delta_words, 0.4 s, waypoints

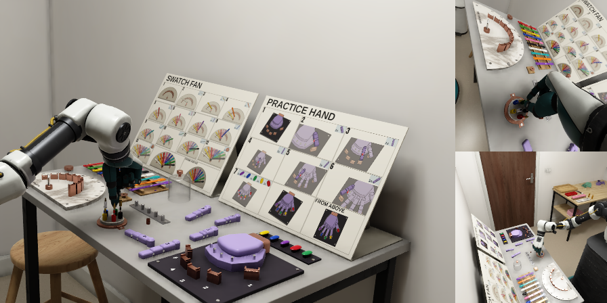R -231 458 1231, 0 100 0, 8 0 100, 0, tips 15 37 124, 16 55 125, 7 44 69, -10 41 62, -22 40 56. Base. Camera 509, 1 26 97, 100 -5 0

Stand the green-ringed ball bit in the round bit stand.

R right 0 tipaway 0 open 7t500493500i499507500m500500500r500500500l500500500 B500501500
